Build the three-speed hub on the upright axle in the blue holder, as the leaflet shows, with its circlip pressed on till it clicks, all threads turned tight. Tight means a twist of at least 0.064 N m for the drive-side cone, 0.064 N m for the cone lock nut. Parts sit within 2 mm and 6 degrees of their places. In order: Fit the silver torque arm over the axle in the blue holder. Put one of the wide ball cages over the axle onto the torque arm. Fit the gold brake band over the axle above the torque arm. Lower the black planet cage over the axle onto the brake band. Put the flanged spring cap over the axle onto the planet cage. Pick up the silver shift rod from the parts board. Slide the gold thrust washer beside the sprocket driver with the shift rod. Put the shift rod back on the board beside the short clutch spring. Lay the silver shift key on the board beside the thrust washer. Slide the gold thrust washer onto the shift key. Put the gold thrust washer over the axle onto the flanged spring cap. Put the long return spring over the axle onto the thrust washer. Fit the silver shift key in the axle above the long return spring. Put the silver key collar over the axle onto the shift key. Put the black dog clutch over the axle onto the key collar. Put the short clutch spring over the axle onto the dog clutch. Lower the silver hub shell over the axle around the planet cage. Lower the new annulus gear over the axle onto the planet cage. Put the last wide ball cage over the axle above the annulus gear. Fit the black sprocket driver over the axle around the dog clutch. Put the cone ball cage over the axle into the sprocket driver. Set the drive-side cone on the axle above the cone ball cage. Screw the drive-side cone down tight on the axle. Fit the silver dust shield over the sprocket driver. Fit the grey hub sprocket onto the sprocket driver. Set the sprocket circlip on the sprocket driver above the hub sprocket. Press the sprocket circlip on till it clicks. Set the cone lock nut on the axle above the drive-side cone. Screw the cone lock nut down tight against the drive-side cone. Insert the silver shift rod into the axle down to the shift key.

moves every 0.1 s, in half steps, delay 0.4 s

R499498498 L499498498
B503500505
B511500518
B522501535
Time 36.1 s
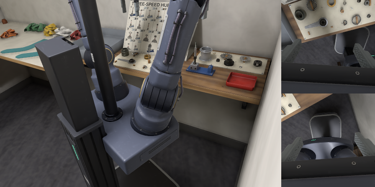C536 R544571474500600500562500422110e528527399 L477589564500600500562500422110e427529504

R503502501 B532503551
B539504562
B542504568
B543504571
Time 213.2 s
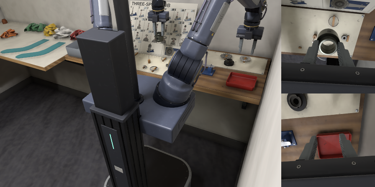C536 R621634507500600500586500449046e572537460 L517620560499600500586501449038e448536535

L589476446
L589482446
L586490449
L576494455e570528491
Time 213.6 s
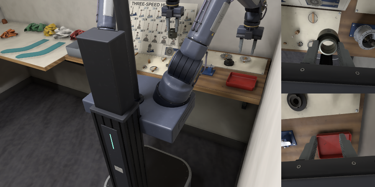C536 R621634507500600500586500449046e572537460 L536613550499600500586501449038e461537535

L560498463
L539498476
L523498484
L510496493
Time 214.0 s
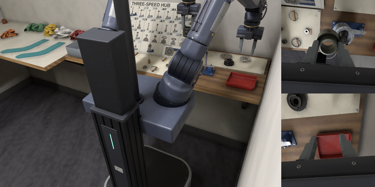C536 R621635507500600500586500449046e572537460 L555609539499600500586501449038e478541532

hold
hold
hold
hold
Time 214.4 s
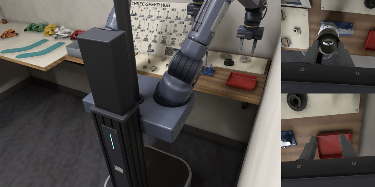C536 R621635507500600500586500449046e572536460 L565609533499600500586501449038e487545530

L496498500
R496498500 L494498501
hold
R496496500 L494498501
L496498500
hold
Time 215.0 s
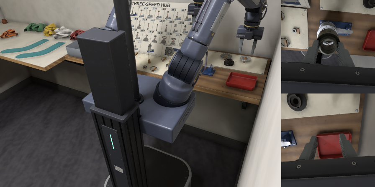C536 R621635507500600500586500449046e572536460 L565609533499600500586501449038e487545530

hold
L495500494
L489504488
L485516479499500498500
L483530475
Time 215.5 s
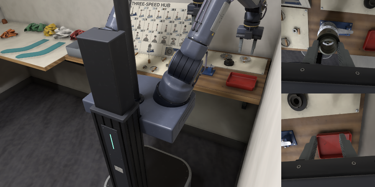C536 R621634507500600500586500449046e571536460 L565609533499600500586501449038e487545530

L486544480
L491554487
L495556494
L496554497
